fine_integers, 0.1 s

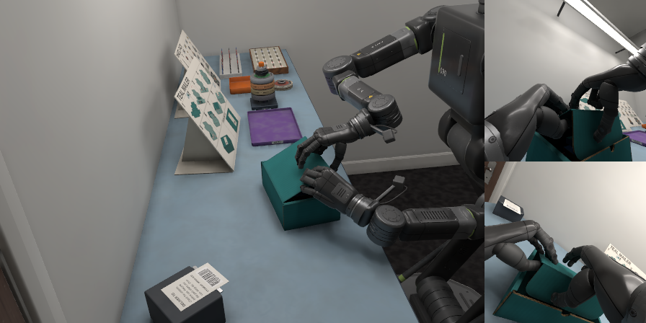R 455 132 1023, 46 3 -89, 89 6 46, 67, tips 17 6 125, 23 89 125, 6 88 126, -10 40 66, -22 39 60. L 468 174 1030, 39 -89 -24, -62 -6 -78, 2, tips 13 -33 124, 20 -48 124, 3 -51 125, -12 -54 120, -29 -54 110. Base. Camera 636 1141 1617, 1 -88 -48, -100 4 -8
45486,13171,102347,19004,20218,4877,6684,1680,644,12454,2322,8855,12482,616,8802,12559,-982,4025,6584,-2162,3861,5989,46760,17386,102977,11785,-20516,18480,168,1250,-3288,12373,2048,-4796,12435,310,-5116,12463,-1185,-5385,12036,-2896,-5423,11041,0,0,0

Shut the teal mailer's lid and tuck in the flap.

45043,10948,102213,18837,21336,4194,6311,1587,1038,12496,2320,8873,12482,619,8798,12563,-983,4026,6587,-2144,3863,6001,46513,17375,102177,11967,-20264,18265,0,2128,-7183,10349,1968,-3622,11849,544,-3705,11694,-1152,-5075,11914,-2720,-4716,10766,1,8,4
